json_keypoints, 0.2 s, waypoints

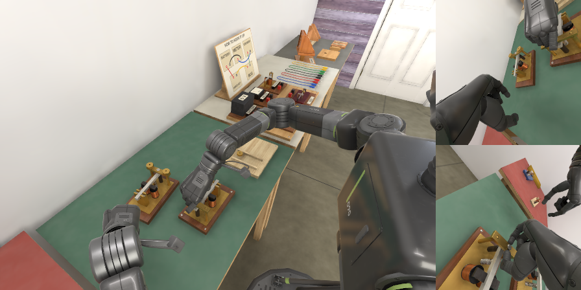R 470 -52 83, 26 -6 -96, 20 98 -1, 6, tips 18 32 107, 18 61 108, 7 45 63, -10 43 56, -22 42 51. L 571 130 162, 33 2 -94, -45 88 -14, 25, tips 15 -19 124, 15 -74 125, 6 -44 75, -10 -40 66, -21 -39 60. Base. Camera 268 327 713, 23 -71 -66, -95 -32 0
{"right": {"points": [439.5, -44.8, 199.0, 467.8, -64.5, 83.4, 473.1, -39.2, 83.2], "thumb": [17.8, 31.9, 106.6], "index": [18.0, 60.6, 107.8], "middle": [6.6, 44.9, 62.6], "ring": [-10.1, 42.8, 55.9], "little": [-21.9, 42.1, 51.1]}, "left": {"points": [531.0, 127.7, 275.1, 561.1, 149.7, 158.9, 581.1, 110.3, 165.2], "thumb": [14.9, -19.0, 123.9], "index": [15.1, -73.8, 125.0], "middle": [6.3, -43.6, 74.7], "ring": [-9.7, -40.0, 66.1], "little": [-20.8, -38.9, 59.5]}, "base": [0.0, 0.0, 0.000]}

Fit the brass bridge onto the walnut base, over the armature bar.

{"right": {"points": [439.6, -44.3, 193.9, 468.5, -61.1, 78.2, 472.6, -41.5, 78.2], "thumb": [18.1, 41.8, 101.6], "index": [20.2, 50.5, 102.7], "middle": [6.6, 44.7, 62.7], "ring": [-10.6, 42.3, 56.4], "little": [-21.5, 42.1, 51.2]}, "left": {"points": [530.9, 127.5, 275.2, 560.9, 149.7, 159.0, 581.0, 110.1, 165.2], "thumb": [14.8, -18.8, 123.9], "index": [15.0, -73.9, 125.0], "middle": [6.5, -43.2, 73.9], "ring": [-9.8, -40.1, 65.9], "little": [-20.6, -38.8, 59.6]}, "base": [0.0, 0.1, 0.000]}
